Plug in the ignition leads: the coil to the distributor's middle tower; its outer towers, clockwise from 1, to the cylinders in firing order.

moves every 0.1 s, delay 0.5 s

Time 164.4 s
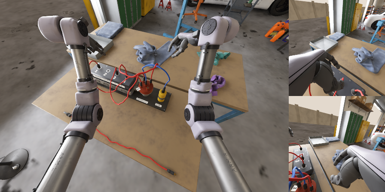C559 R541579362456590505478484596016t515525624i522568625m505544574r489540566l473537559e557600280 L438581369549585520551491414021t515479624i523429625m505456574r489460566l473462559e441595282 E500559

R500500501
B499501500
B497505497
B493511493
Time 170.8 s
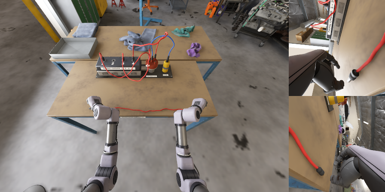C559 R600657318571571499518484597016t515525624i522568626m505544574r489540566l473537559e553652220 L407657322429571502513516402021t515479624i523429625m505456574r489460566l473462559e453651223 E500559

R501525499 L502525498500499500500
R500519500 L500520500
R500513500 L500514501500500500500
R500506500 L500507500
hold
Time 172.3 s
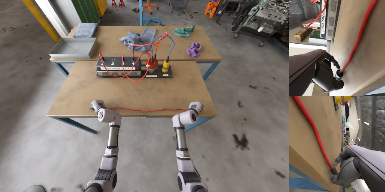C559 R600670318571571499517484597011t515528624i522564626m505544574r489540566l473537559e554653216 L408669322429571501514516402017t514476624i522432625m505456574r489460566l473462559e453652219 E500559

Rt501504499i500495498 Lt500496500i500504500
Rt502512496i499487494m500500497r500501498l500500498 Lt501496499i500504499
Rt502521492i498480490r500500497 Lt501488496i499511496m500500497r500500498l500500498
Rt502522491i498480490m500500497r500500497l500500497 Lt502480493i498519492r500500497
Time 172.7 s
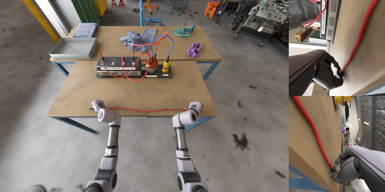C559 R600669318571571499517484597005t515532624i522559626m505544574r489540566l473537559e554653216 L408669322429571502514516402010t515471624i522436625m505456574r489460566l473462559e453652219 E500559

Rt503522492i498479491m500500497r500500497 Lt502479492i498520491m500500497l500500497
Rt505521493m500500497r500500497l500500498 Lt503479493i498520492m500500497r500500497
Rt507520493m500500497r500500497l500500498 Lm500500497r500500497l500500498
Ri498479490m500500497r500500497l500500498 Lt505481493m500500497l500500498
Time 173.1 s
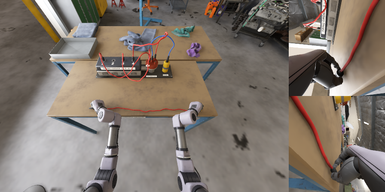C559 R600669318571571499517484597003t514533624i521557625m505544572r489540564l473537558e554653216 L408669322429571502514516402007t515469624i522438625m505456574r489460565l473462559e453652219 E500559

R501499500500500501500 L500497501m500500497r500500497l500500498
R502497500501500503500m500500497r500501497l500501498 L502488506501501498500
R503493501503501505500 L505477511502501496500m500500497r500499497l500499498
R505491502506502508500m500500497l500501498 L508464515503502493500
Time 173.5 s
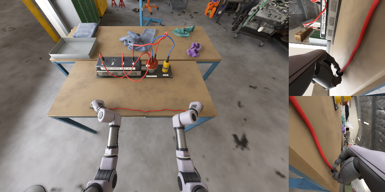C559 R600669318571571499517484597001t512534624i521557625m505544568r489540560l473537555e554653216 L408669322429571502514516402002t513465623i522440624m505456569r489460561l473462556e453652219 E500559

R506490502508502511500m500501498r500501499 L511455517503503490500i498519492m500500497r500499498l500499498
R507490501509502513500 L514450517504505489500
R507490500509502514500t507521492m500501499r500502499l500501499 L516449516504505489500
R508490499509502515500 L518448516504505488500t505483494m500499499r500499499l500499499
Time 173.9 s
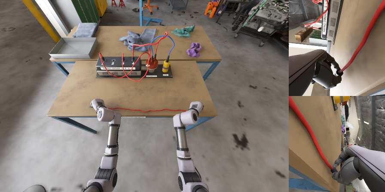C559 R601668318568573500518483597002t513534624i521557625m505544565r488541557l473538553e555653216 L409665324431573503513517402001t513464623i522440625m505456566r488459558l473462554e453651222 E500559

R507490500509501515500 L519450515504505488500
R507490501509500515500 L520449515504506488500
R508489500509500515500 L521450515503507488500
R509489499508500516500 L522450515502507487500
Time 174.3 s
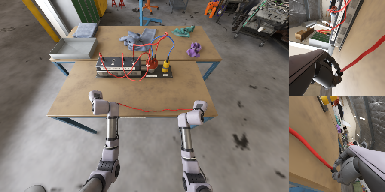C559 R603665318554584508525475594002t513534624i521557625m505545563r488542556l473539552e562653215 L415645331443582511510520403001t513464623i522440625m505456563r488458556l473461552e456647233 E500559

R509488500507500517500 L524452515502507487500
R510487501507500517500 L525454515501508487500
R510485500506499518500 L527455515500509486500t506482493
R510484500505499519500 L528456516499510485500
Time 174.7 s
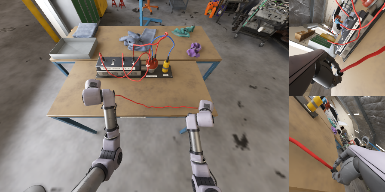C559 R605661319535592519532469590002t513534624i521557625m505545563r488543556l472539551e574652212 L424625338459589520506524403002t514465623i522441625m505455563r488457556l472460551e459639247 E500559

R511484500504499519500 L529460516498510485500
R511484501502498519500 L528464516497510486500
R511484500501498519500 L528468515495510486500
R511483501500499520500 L529471514494510485500
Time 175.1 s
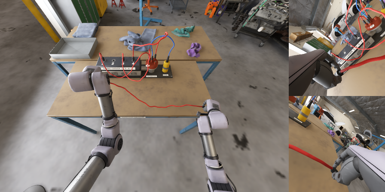C559 R608655319512595529539469587002t513534624i521557625m505545563r488543556l472539551e592646208 L435605344479595525499525403002t514465623i522441625m505455563r488457556l472460551e459627262 E500559

R510484501499499520500t507521492l500501500 L528475514493510485500
R510485502497499519500 L527479513492510485500
R510485502496500518500 L526483513491510485500
R509486502495500518500 L525486511490509485500
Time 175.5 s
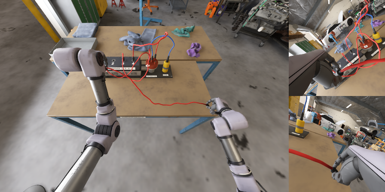C559 R612649320486594532545477586002t513534624i521557625m505545563r488543556l472539551e615631203 L448590351502598521490521403002t514465623i522441625m505455563r488457556l472460551e457613273 E500559

R509487501494501518500 L525487510490508485500
R509488502494501517500 L524489508490507486500
R508488502494502517500 L524491506489507486500
R507488502494502516500 L523491503489507486500
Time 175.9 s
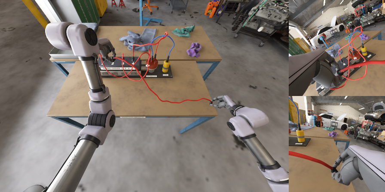C559 R615642320461587529548493587002t514534624i521557625m505545563r488543556l472540551e631610202 L460581355525597508479513403002t514465623i522441625m505455563r488457556l472460551e453600280 E500559

R507489502493502515500 L523489500489506486500
R506490501495502511500 L522487495492504489500
R504491501497501507500t508521492 L520488492495503493500
L513492493497501497500
